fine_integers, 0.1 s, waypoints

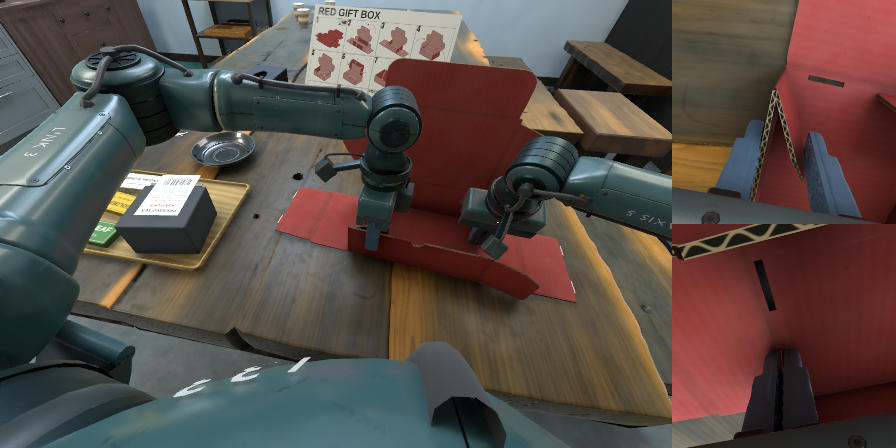R 516 -122 17, 30 1 -95, -2 100 0, 2. L 428 62 54, 0 0 -100, 100 1 0, 32. Base. Head 18 47. Camera 104 26 419, 65 21 -73, 31 -95 0
51604,-12210,1711,-296,28371,105,241,42762,6165,5389,-22125,-22250,11,3170,0,0,0,3192,8159

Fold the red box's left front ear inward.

51192,-12465,17,-306,28439,18,0,43644,7143,9393,-20550,-23704,40,3868,52,-15,5,3083,8029
